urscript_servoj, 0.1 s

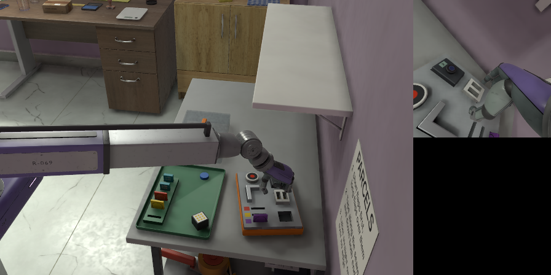R joints -23 82 268 -9 -45 14, 840 326 79, 0 0 -100, 98 22 0, 37, tips 15 8 122, 15 85 122, 7 35 81, -8 30 72, -18 31 64. Torso joints 650. Base. Camera 752 -658 997, -12 80 -59, 99 15 0
servoj([-0.3963, 1.4235, 0.268, -0.1504, -0.7882, 0.2478])
rq_move(154)
set_thumb([0.015, 0.008, 0.122])
set_index([0.015, 0.085, 0.122])
set_middle([0.007, 0.035, 0.081])
set_ring([-0.008, 0.030, 0.072])
set_little([-0.018, 0.031, 0.064])
set_torso([0.650])
set_base([0.000, 0.000, 0.0000])

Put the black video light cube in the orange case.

servoj([-0.3767, 1.4223, 0.218, -0.0539, -0.7765, 0.0869])
rq_move(157)
set_thumb([0.015, 0.010, 0.122])
set_index([0.016, 0.085, 0.122])
set_middle([0.006, 0.036, 0.086])
set_ring([-0.008, 0.031, 0.074])
set_little([-0.018, 0.031, 0.069])
